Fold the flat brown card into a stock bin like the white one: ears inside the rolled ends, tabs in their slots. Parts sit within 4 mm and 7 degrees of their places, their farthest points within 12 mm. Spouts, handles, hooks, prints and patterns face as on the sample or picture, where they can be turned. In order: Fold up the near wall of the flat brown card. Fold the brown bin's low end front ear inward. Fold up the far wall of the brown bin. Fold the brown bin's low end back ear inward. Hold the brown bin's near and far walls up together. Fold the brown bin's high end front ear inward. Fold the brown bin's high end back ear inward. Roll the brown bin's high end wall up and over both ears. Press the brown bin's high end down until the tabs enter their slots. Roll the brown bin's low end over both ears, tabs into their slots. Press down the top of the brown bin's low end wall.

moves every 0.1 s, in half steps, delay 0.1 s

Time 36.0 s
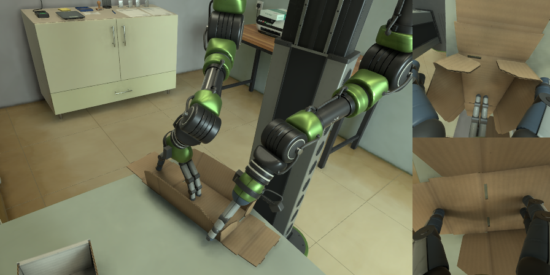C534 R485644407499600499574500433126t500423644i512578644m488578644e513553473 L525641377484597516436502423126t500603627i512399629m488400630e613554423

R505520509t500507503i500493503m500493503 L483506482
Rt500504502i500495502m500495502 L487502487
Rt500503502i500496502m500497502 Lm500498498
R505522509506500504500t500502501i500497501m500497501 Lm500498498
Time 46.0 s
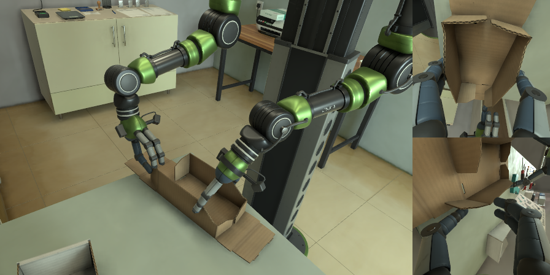C534 R472627404553562442542421455046t500467645i512530647m488531646e513554484 L512630383476595521437501422119t500570647i512434649m488433648e612554421

R565498486
R552498478
R532500483
R520500491t500503499
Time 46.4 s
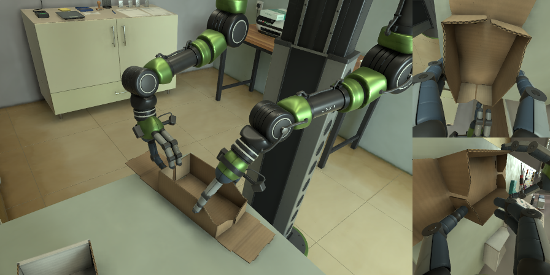C534 R482627402553562442543422455048t500465646i512530647m488531646e516554487 L512630383476595521437501423119t500570647i512434649m488433648e612554421

Rt500505499
Rt500506499
Rt500507500
Rt500508500 Lt500491503i500512503m500514504
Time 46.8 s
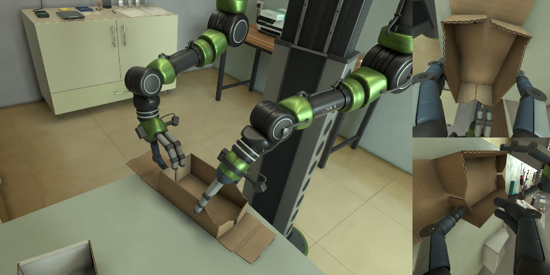C534 R483627402553563443543422454049t500464645i512530647m488531646e517555487 L512630383476595521437501423120t500570647i512434649m488433648e612554421

R508502497t500508500
Rt500508500
R498502511501506491500t500504500i500498500m500498500 Lt500482505i500519504m500522504
R480502534504518482500t500505499i500495499m500496500 Lt500477505i500523504m500525504
